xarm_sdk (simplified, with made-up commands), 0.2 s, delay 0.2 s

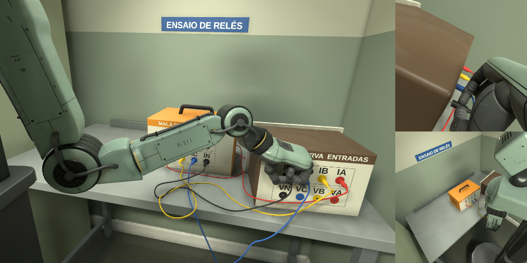R 208 -597 958, 17 -26 -95, -16 -96 24, 0, tips 23 43 128, 25 66 131, 8 54 74, -14 52 67. Base. Camera -319 -316 1271, 95 -4 -31, -3 -100 4
arm.set_servo_cartesian([207.9, -597.4, 958.3, 166.0, -12.1, -6.6])
arm.set_gripper_position(0)
arm.move_thumb(23.2, 42.6, 128.3)
arm.move_index(24.7, 65.9, 130.8)
arm.move_middle(8.2, 53.9, 74.4)
arm.move_ring(-13.6, 52.2, 66.7)
base.move(0.0, 0.0, 0.0)

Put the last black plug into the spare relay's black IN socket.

arm.set_servo_cartesian([213.2, -598.1, 958.8, 166.0, -12.2, -6.6])
arm.move_thumb(24.2, 54.7, 122.3)
arm.move_index(26.7, 53.9, 123.8)
arm.move_middle(8.2, 53.9, 75.2)
arm.move_ring(-13.6, 51.4, 67.5)
base.move(-0.1, 0.0, 0.0)
